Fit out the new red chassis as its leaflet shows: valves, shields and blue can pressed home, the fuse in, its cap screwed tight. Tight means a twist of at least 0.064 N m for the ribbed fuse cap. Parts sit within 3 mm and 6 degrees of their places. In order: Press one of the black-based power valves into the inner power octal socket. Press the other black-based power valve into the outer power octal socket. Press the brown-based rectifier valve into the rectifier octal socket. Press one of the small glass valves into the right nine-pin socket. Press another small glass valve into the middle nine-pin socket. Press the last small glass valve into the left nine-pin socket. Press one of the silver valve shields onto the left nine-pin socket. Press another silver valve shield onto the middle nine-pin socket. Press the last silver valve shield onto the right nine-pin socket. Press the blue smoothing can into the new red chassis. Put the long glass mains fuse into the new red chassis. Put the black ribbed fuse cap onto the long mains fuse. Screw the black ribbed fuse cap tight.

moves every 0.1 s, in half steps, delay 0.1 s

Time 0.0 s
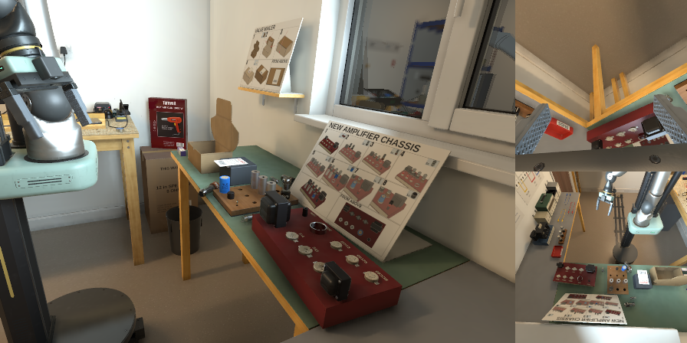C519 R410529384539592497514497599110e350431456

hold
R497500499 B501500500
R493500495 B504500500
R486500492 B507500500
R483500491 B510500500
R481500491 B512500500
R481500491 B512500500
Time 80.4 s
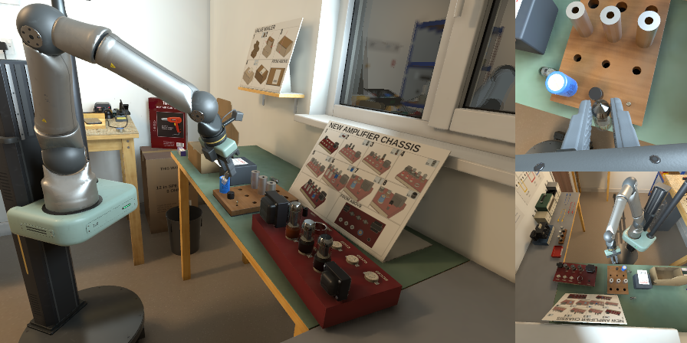C519 R484571454529584546573512433020e385483420

R565536513530498460500
R567538507528498461500
R561540506525500467500
R549540501520500474500
R531532501511500484500
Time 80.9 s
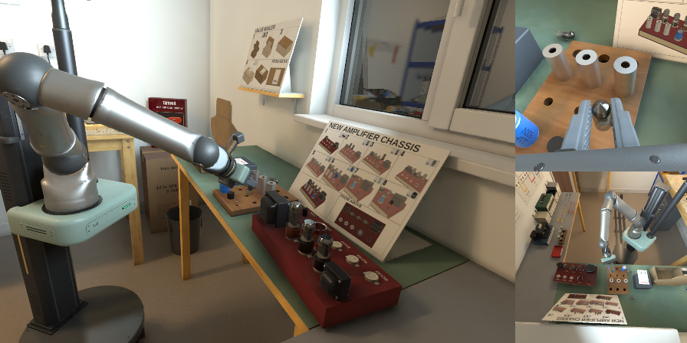C519 R501581457553553566577502437020e393513387

R513520502505500493500
R502510503
R500504500
hold
hold
R500502500
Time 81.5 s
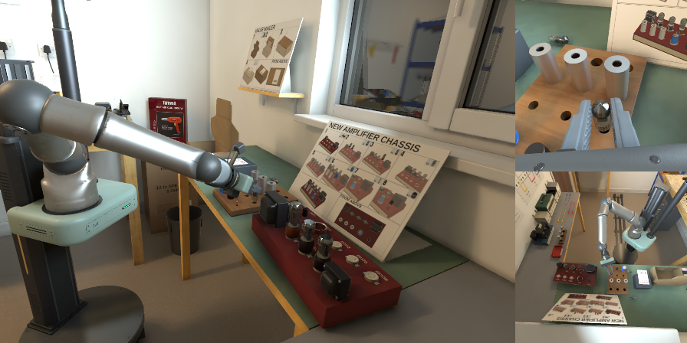C519 R503584457555550567577500437020e395519384

R500504500498500501500
R500508500
R500508500
R500506500
R500504500
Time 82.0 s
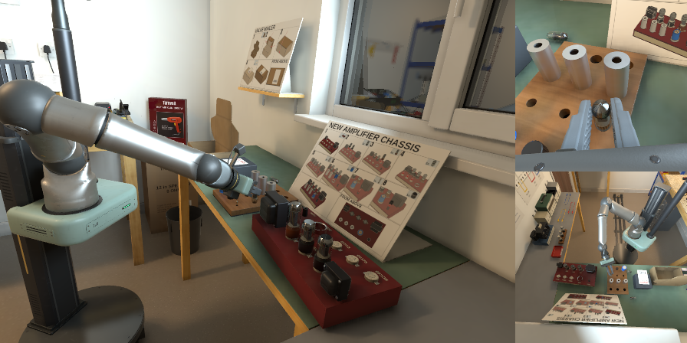C519 R503586457555551567577500437020e395519384

hold
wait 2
R500502500
R500504500
R500504500
hold
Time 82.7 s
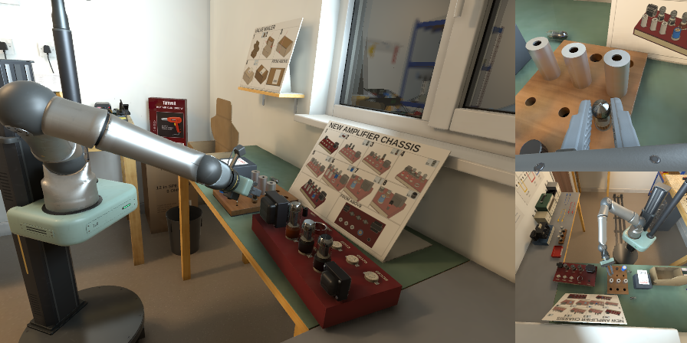C519 R503586457555551567577500436020e396520384

hold
R500502500500500500513
hold
R500500500
hold
R500500500498502501500
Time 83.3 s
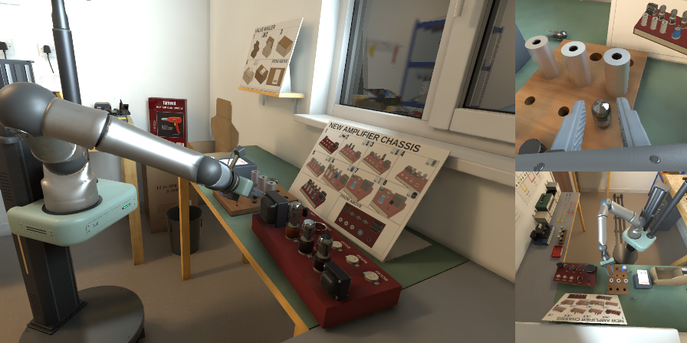C519 R503587457555551567577500436033e396520384

R500502500496508505500
R501504502493518509500
R503506501488528512500
R503506501484536516500
R503508501484540521500
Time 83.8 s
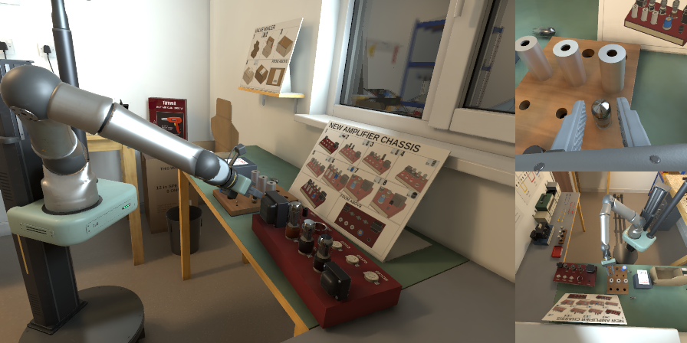C519 R503588457561559553566501424033e397505397

R503510501486542520500
R502510499487542521500
R501506497489538520500
R502502499491532517500
R501504497496528516500e511472610
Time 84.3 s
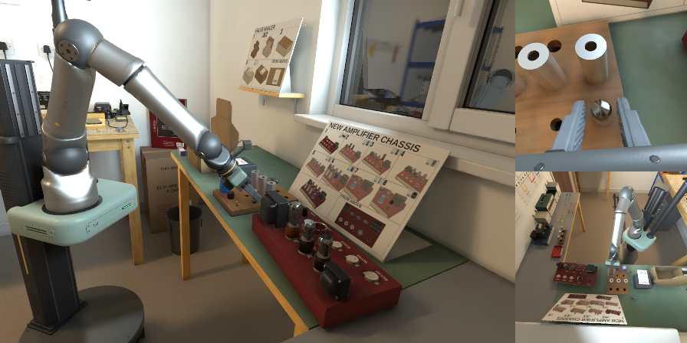C519 R504590457562575524536501407033e401487427

R502504499496528516500
R501506497496528516500e512490600
R500504500496528516500e512498583
R500508496497524515500
R499506498497518511500
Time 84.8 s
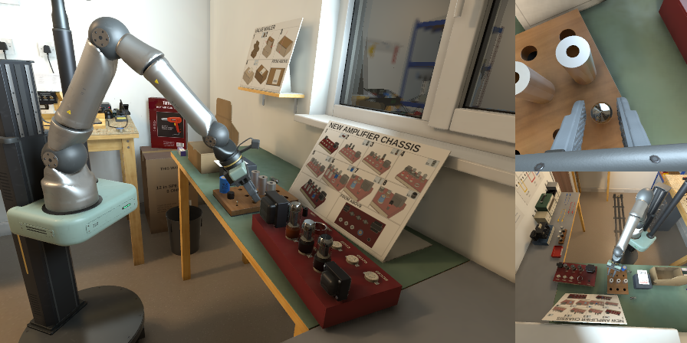C519 R504591456554584506509501400033e404482454

hold
hold
hold
hold
hold
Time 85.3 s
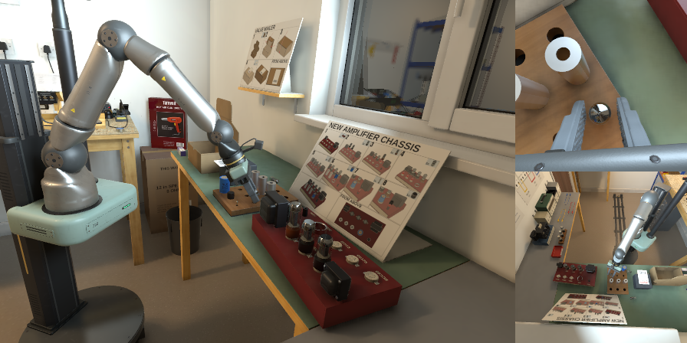C519 R504592456550587501501500400033e405483460

R498500501
hold
hold
R501500502501498502467
hold
R500500500500500500500
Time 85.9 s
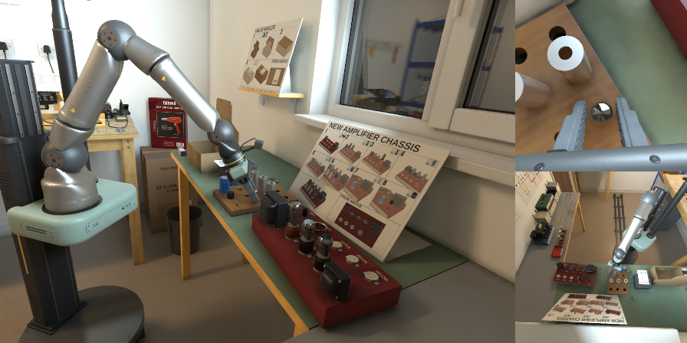C519 R504592456549587502502500400019e405483459

hold
hold
hold
R500492500
R501484497
R504466495
